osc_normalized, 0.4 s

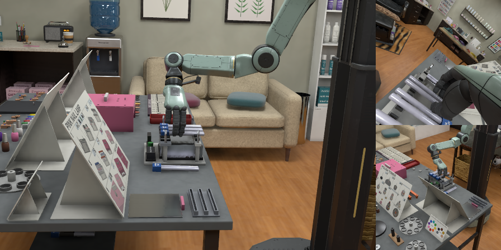R 558 30 106, 4 0 -100, 0 100 0, 22, tips 19 35 149, 31 77 150, 8 77 150, -13 52 67. Base. Camera 677 1608 577, -10 -96 -27, -100 9 4

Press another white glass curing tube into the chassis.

[0.002, -0.004, 0.024, 0.000, 0.000, 0.000, 0.56, 0.003, -0.012, 0.001, 0.000, 0.015, 0.001, 0.000, 0.014, 0.001, 0.000, 0.000, 0.000, 0.000, 0.000, 0.000]
